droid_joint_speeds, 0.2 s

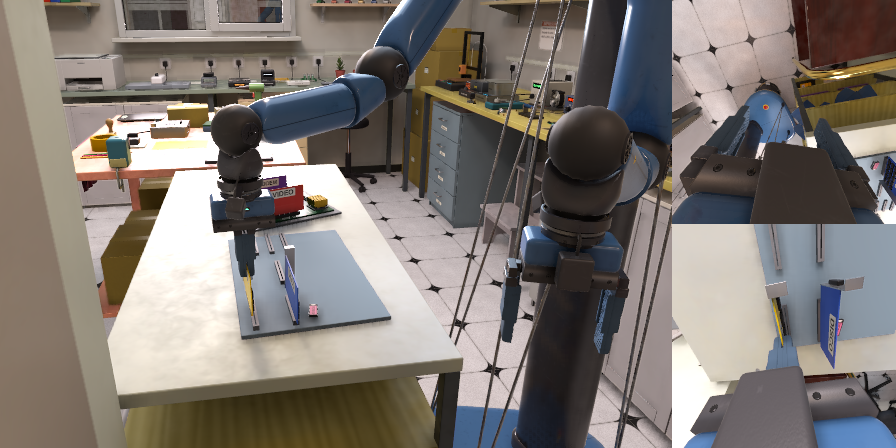R joints -19 39 47 0 -86 118, 619 -25 98, 0 0 -100, -99 14 0, 1. L joints 29 -6 118 0 -111 25, 354 365 134, 1 1 -100, 81 -59 1, 94. Torso joints 824. Base. Camera 797 744 477, -37 -85 -37, -92 40 0

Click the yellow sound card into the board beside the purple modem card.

[0.29, -0.02, 0.24, 0.00, -0.22, -0.81, 1.00, 0.00, 0.00, 0.00, 0.00, 0.00, 0.00, 0.00, 0.000, 0.000, 0.000, 0.00]
